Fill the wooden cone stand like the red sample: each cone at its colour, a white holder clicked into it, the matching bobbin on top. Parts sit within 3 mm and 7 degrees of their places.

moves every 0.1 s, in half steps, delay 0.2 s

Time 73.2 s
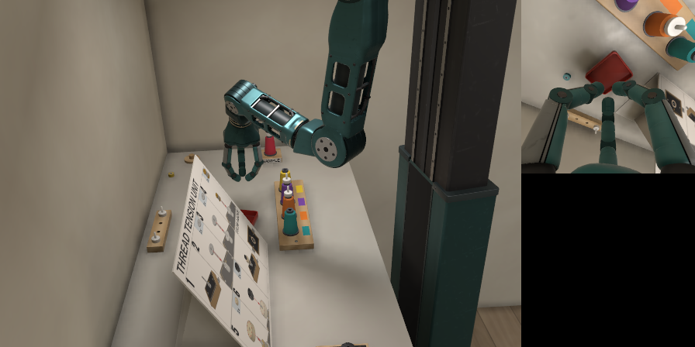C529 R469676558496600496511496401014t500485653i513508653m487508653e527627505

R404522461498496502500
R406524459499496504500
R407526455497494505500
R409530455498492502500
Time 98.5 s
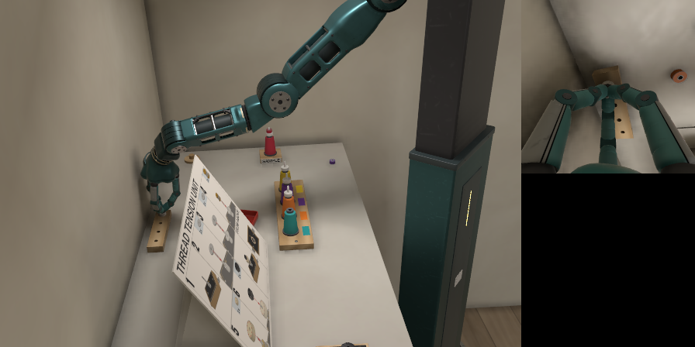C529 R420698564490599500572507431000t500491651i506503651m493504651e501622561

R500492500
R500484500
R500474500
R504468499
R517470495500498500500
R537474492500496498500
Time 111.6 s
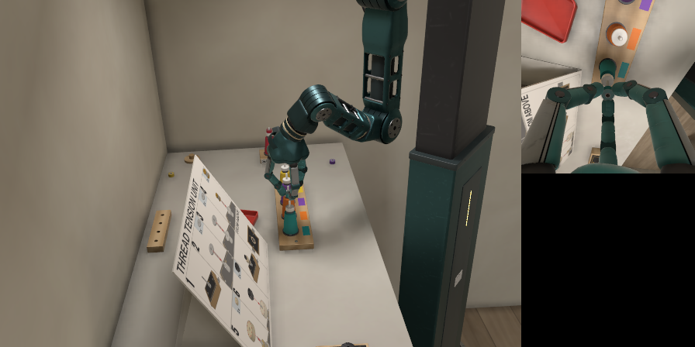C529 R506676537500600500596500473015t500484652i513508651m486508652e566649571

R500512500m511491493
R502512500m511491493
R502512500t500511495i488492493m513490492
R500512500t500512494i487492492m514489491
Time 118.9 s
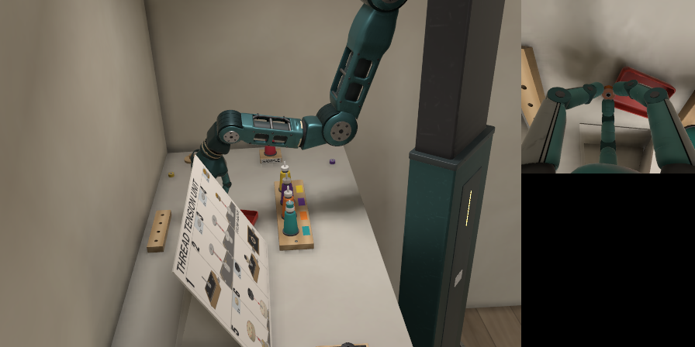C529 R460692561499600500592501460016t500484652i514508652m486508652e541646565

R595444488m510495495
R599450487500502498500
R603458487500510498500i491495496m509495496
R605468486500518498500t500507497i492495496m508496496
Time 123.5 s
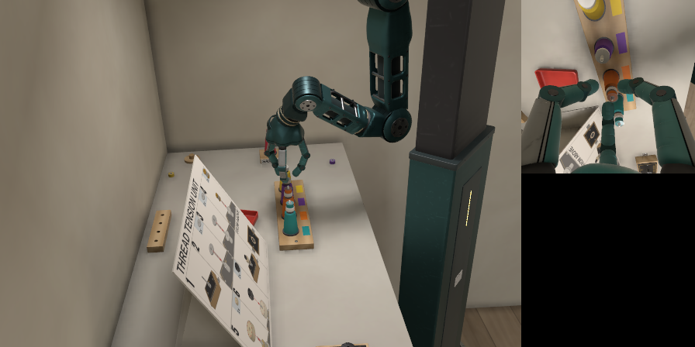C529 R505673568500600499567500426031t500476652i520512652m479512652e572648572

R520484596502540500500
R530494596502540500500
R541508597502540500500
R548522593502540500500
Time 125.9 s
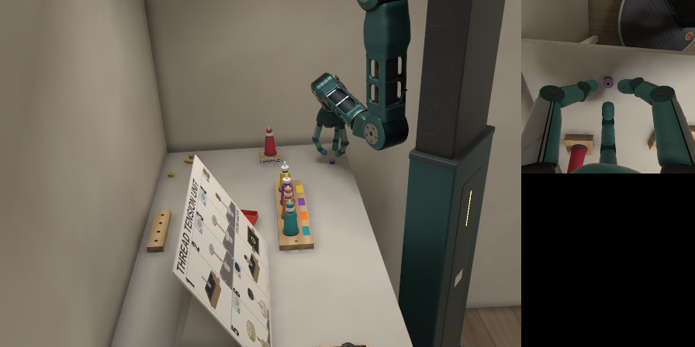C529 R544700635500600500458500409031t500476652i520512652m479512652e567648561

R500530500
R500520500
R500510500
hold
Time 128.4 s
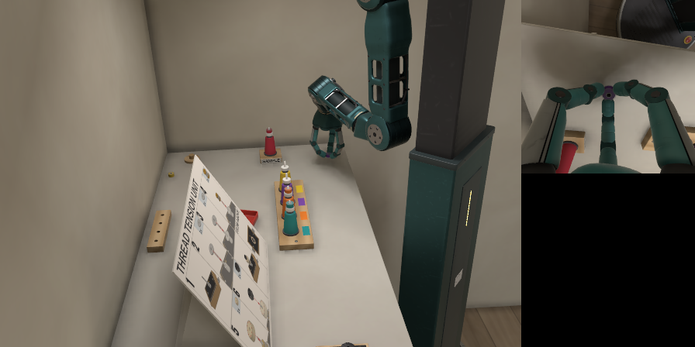C529 R536694629500600501472501404015t500485651i515508651m487508651e570648560

R441438441498462500500
R442446433498464500500
R441450429498466500500
R442458423498464500500
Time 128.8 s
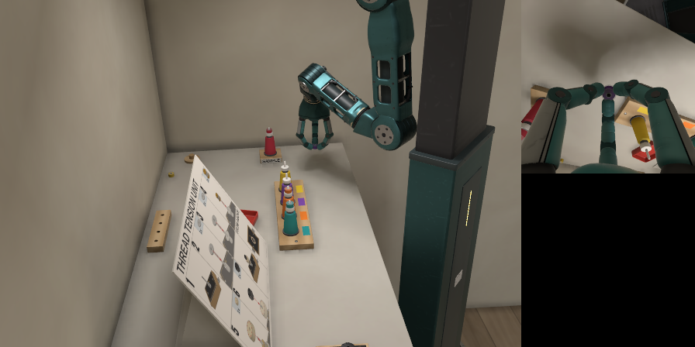C529 R526682618500600501495501400015t500485651i515508651m487508651e573648561

R444464418498464500500
R448474411498464500500
R454482406498464500500
R463492401496464501500
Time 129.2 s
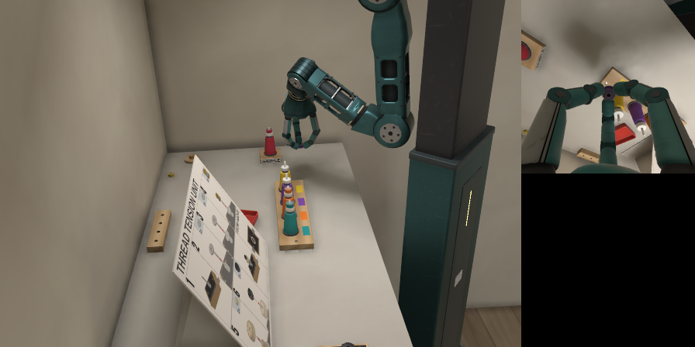C529 R514675601501600501521501402015t500485651i515508651m487508651e573648566

R469500400496464501500
R476506409498468500500
R481508422498474500500
R486508443498482500500
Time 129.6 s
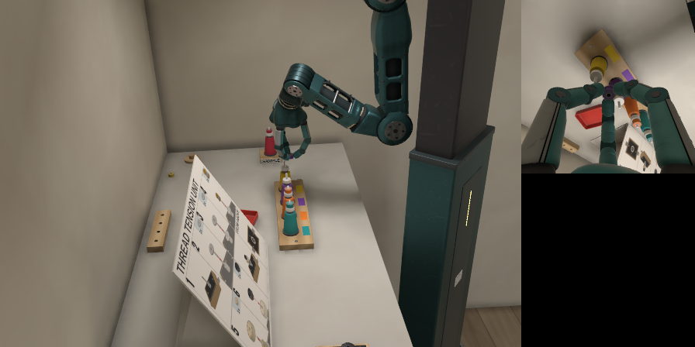C529 R507674581500600501545501411015t500485651i515508651m487508651e573648570

R490506463498488500500
R495504483
R497502494
R500500500498500500500i484490491m515492492
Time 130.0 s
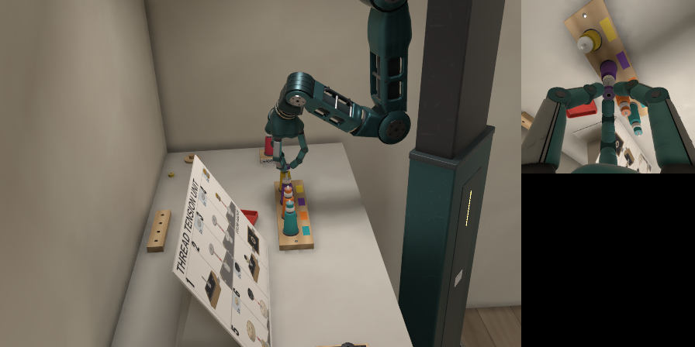C529 R505675572500600501553501415015t500485651i515508651m487508651e571649571

R500500500
hold
R500506500
R500510500
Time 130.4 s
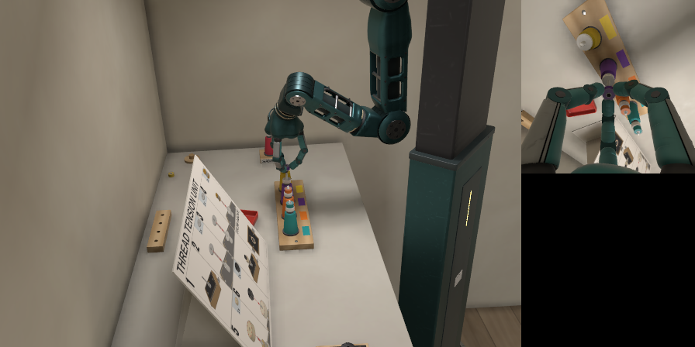C529 R505675572500600500553500415015t500485651i514508651m487508651e571649571

R500512502
R500512502
R500512500
R500510500
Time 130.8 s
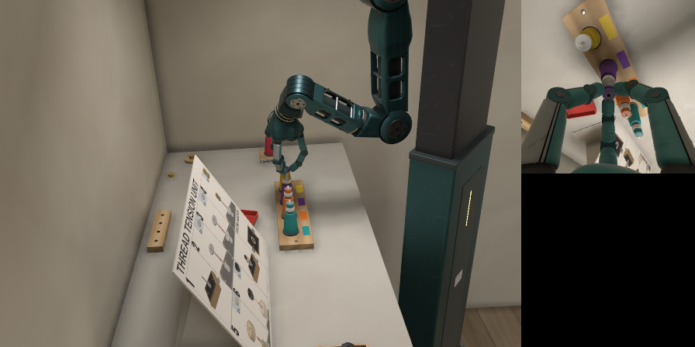C529 R505678572500600500553500415015t500485651i514508651m487508651e572648571

R500510500
R500512500
R500512500
R500512500
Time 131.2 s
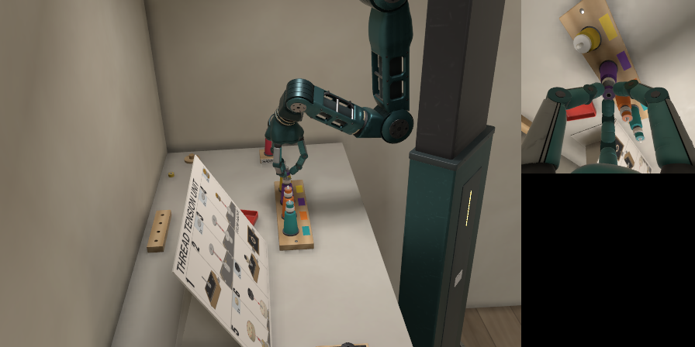C529 R505680572500600500553500415015t500485651i514508651m487508651e573648571

R500512500
R500510500t500509496i489493494m510495495
R500506500t500503499i497498499m503498499
Rt500499500i501500500m499500500
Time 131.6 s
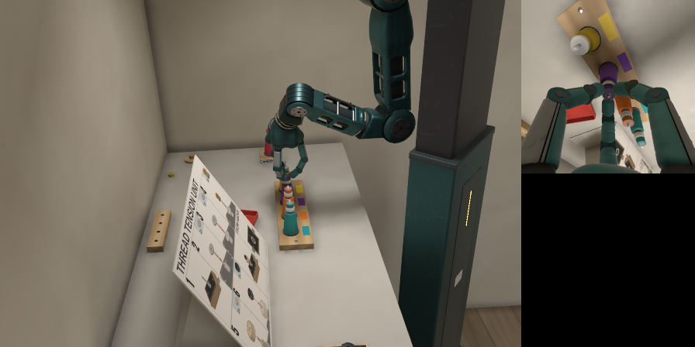C529 R505682572500600500553500415015t500485651i514508651m487508651e574648572

Rt500499500i501501500
Rt500498500i501501500m499501500
Rt500498500i502501500m498501500
Rt500496500i503502500m497502500
hold
Rt500496500m497502500
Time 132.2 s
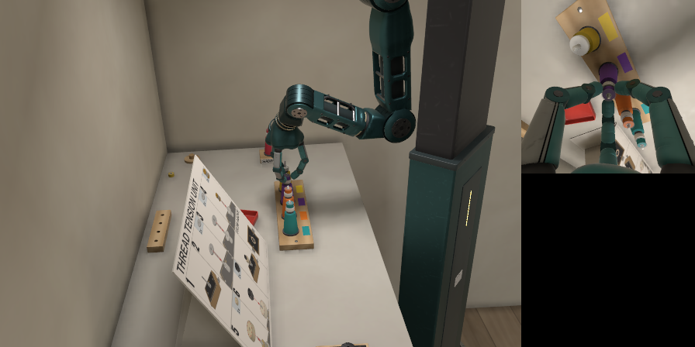C529 R505683572500600500553500415021t500482652i517510651m484509652e575648572

Ri501501501m497502501
R498500500
Rt500499501i501501501
hold
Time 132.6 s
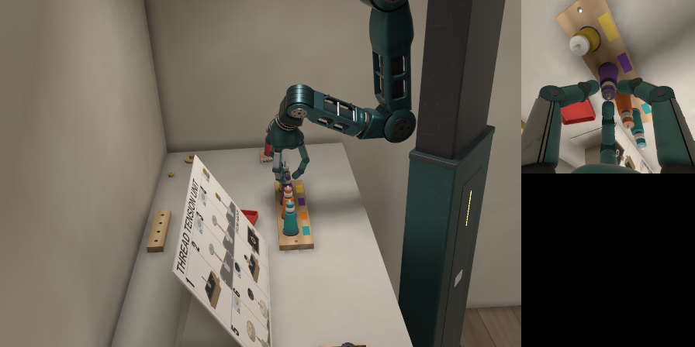C529 R505683572500600500553500415029t500477652i520512652m480511652e575648572

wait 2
R500494500
R500490500
R500484500
R498480502
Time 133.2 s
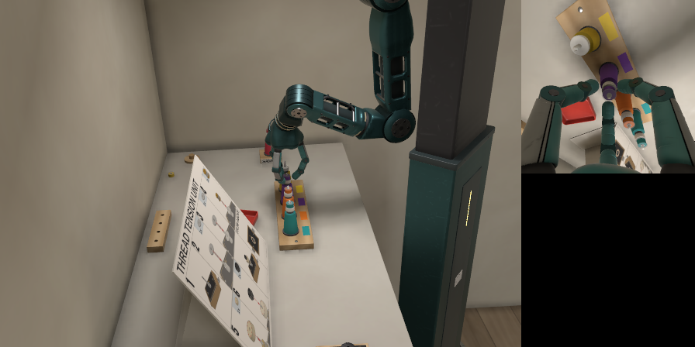C529 R505682572500600500553500415030t500477653i520512653m480512652e574648572

R488478510500502500500
R473478519
R450478531500504500500
R432476544
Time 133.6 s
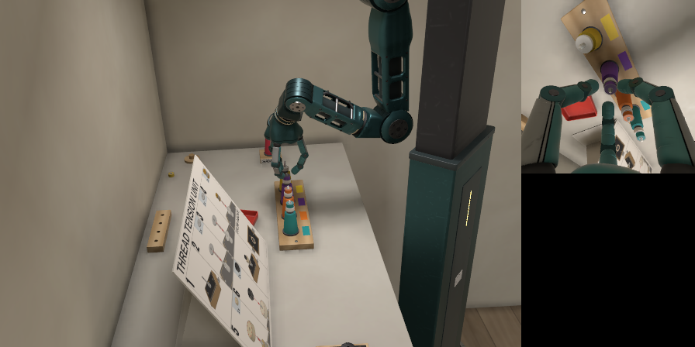C529 R502677574500600500553500415030t500477653i520512653m480512652e570649570

R420472552500502500500
R416472557500502500500
R414472557
R412472557
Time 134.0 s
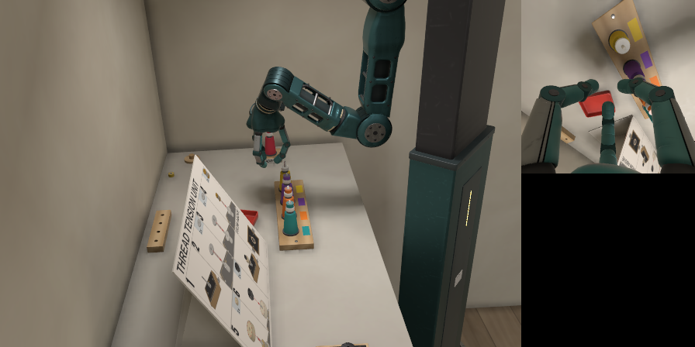C529 R489673583500600500551499414030t500477653i520512653m480512652e552648569

R412472555502502502500
R412474555
R410476556500502502500
R410478556500502500500
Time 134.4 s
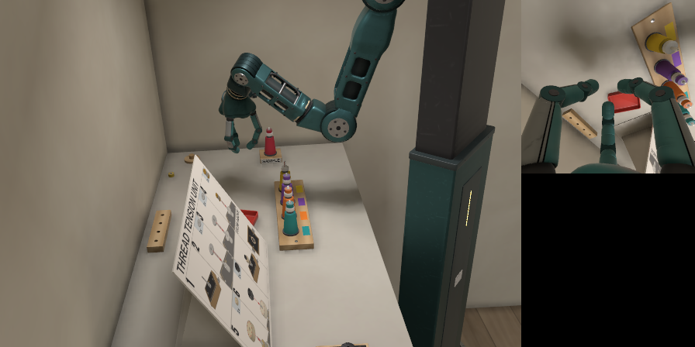C529 R471667595501600500550499413030t500477653i520512653m480512652e532643573

R410480556
R410480556500502502500
R410480556501504504500
R412482553
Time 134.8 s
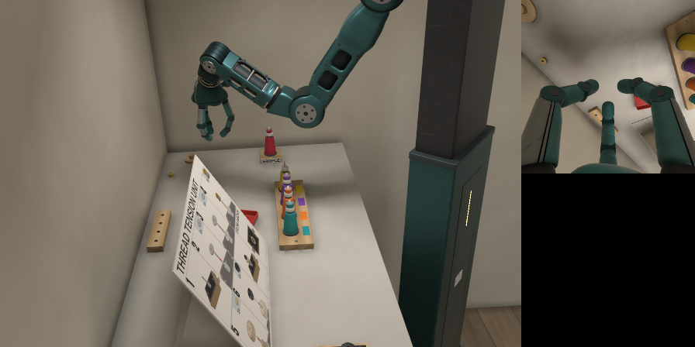C529 R452663607501600499549499413030t500477653i520512653m480512652e515633580

R421484548502502502500
R432486540502502502500
R450490529
R467494518
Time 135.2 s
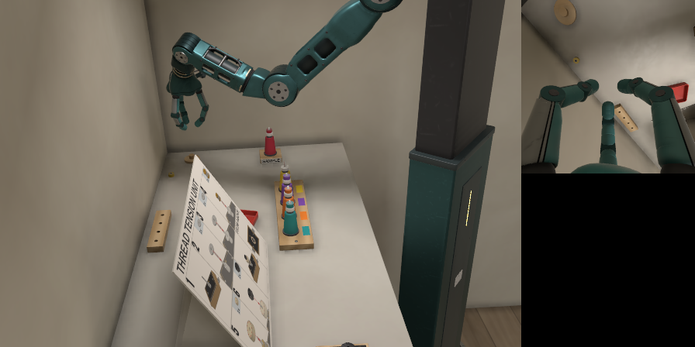C529 R434659618501600500547499412030t500477653i520512653m480512652e501620586

R485498509
hold
hold
R500500498
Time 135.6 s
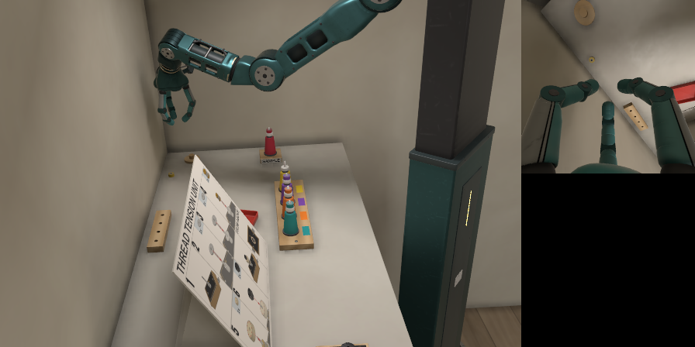C529 R428658622500600500547500412030t500477653i520512653m480512652e498615588

hold
R498508498e498506500
R500520500e500518500
R500532500e500532500
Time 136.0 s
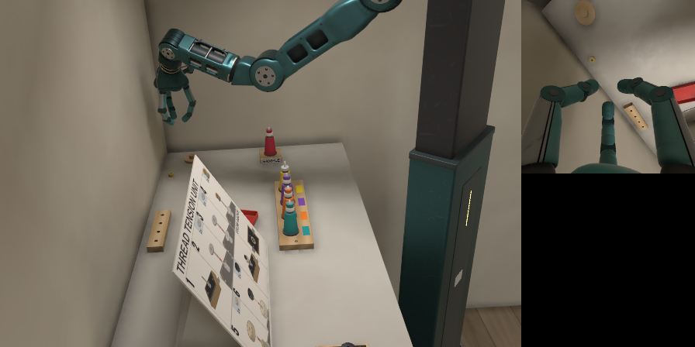C529 R428658622500600500547500412030t500477653i520512653m480512652e498616588

R500544500e500540500
R500552500e502544500
R500548500e500542500
R500542500e500540500
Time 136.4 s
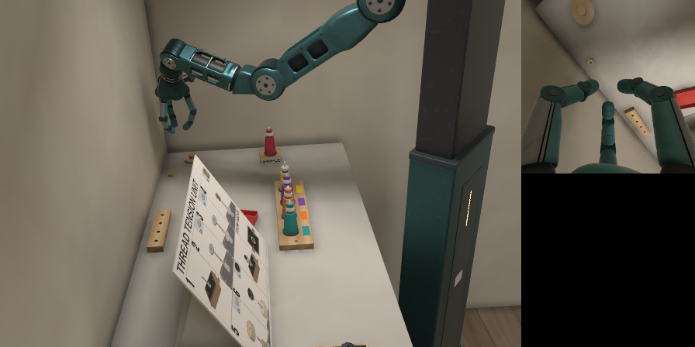C529 R428669622500600500547500412030t500477653i520512653m480512652e498623588

R500538500e500540500
R502540500e500540500
R500538500e500538500
R500536500e498538502
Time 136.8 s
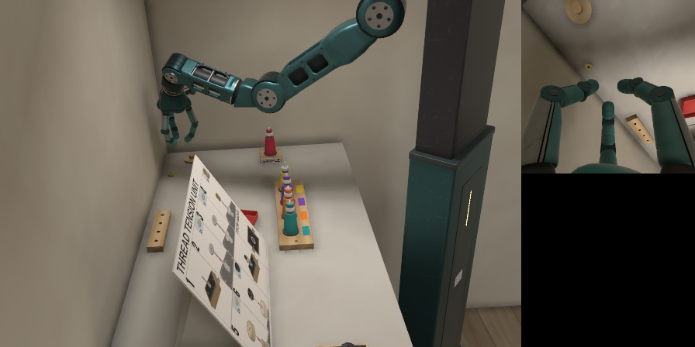C529 R428676622500600500547500412030t500477653i520512653m480512652e498632588

R500538500e498540502
R500538500e500540502
R500538500e500540500
R500538500e500540500
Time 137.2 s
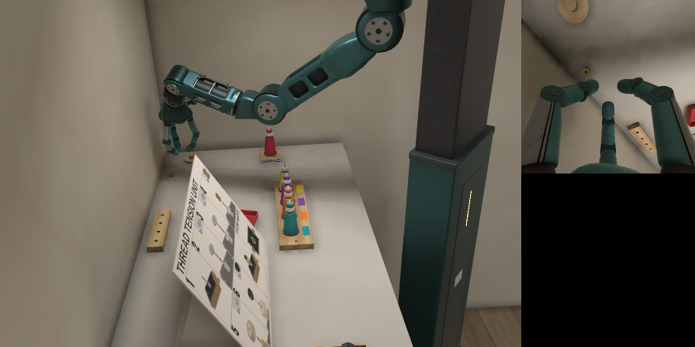C529 R428684622500600500547500412030t500477653i520512653m480512652e498640588

R500538500e500540500
R500532500e498538502
R500518500e498526502
Re498510502
